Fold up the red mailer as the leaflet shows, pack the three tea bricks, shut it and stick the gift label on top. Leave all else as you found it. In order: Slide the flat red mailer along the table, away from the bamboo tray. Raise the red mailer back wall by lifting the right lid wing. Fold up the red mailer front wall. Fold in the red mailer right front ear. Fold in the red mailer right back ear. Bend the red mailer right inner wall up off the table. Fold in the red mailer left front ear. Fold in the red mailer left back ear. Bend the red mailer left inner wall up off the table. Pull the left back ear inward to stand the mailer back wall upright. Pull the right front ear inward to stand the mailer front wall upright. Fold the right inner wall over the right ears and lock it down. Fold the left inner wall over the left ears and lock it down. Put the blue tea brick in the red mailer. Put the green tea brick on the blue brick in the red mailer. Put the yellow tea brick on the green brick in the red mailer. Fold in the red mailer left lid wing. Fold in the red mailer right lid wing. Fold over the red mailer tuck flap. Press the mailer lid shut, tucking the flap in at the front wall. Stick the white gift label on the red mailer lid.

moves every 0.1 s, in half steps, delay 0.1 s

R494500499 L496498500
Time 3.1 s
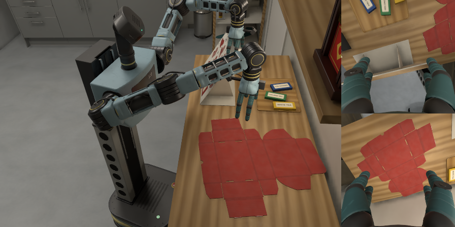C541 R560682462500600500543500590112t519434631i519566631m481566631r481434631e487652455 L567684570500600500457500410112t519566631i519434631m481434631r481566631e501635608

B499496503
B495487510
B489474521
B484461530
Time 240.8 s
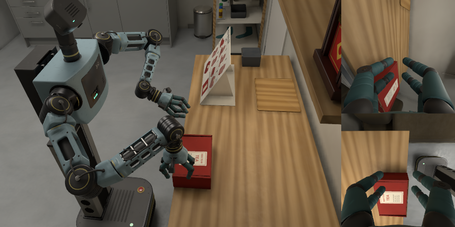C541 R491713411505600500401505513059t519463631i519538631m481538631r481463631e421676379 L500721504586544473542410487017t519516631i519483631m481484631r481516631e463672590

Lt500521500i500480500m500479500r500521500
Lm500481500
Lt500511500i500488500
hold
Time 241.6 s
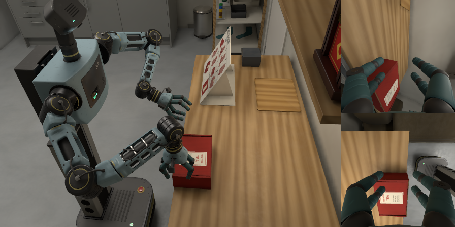C541 R491713411505600500401505514059t519463631i519538631m481538631r481463631e421676379 L500721504586544473542410487057t519537631i519463631m481463631r481537631e463672590

hold
hold
hold
hold
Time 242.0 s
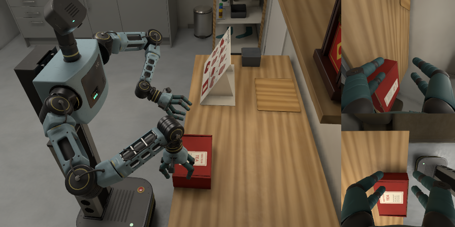C541 R491713411505600500401505514059t519463631i519538631m481538631r481463631e421676379 L500721504586544473542410487058t519537631i519463631m481463631r481537631e463672590

done
